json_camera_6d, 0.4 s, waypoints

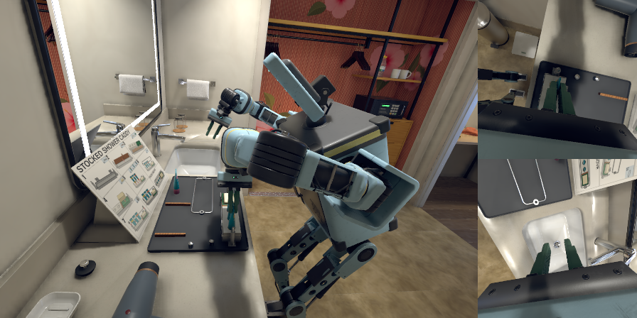R -140 -122 1109, -48 82 31, -87 -40 -28, 28. L -19 165 722, -5 100 0, -99 -5 -13, 6. Base. Camera 567, 8 -91 -41
{"right": {"position": [-0.140, -0.122, 1.109], "rotation": [0.107, 0.402, -0.909, -0.871, -0.402, -0.281], "gripper": 0.028}, "left": {"position": [-0.019, 0.165, 0.722], "rotation": [0.130, 0.003, -0.992, -0.990, -0.049, -0.130], "gripper": 0.006}, "base": [0.000, 0.000, 0.000]}

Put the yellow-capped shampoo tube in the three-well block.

{"right": {"position": [-0.140, -0.122, 1.109], "rotation": [0.107, 0.402, -0.909, -0.872, -0.402, -0.281], "gripper": 0.028}, "left": {"position": [-0.019, 0.165, 0.722], "rotation": [0.130, 0.003, -0.992, -0.990, -0.049, -0.130], "gripper": 0.028}, "base": [0.000, 0.000, 0.000]}
